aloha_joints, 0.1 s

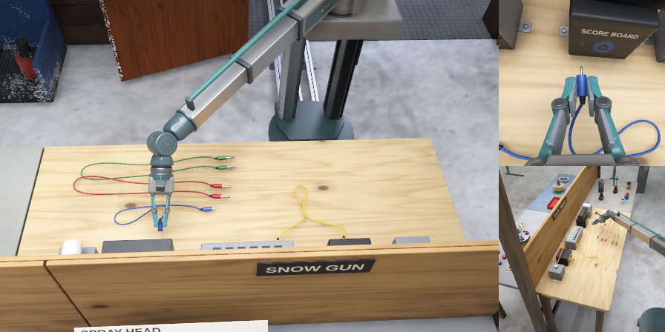R joints 44 82 223 220 38 -48 112, 865 -631 78, 74 -6 -67, 5 -99 15, 13. Torso joints 671. Base. Camera 1583 -430 1328, -59 4 -81, 5 100 2
[0.761, 1.427, 0.223, 0.220, 0.668, -0.841, 1.955, 0.13, 0.671, 0.000, 0.000, 0.000]

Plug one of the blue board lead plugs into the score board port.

[0.756, 1.424, 0.222, 0.219, 0.640, -0.798, 2.002, 0.00, 0.671, 0.000, 0.000, 0.000]
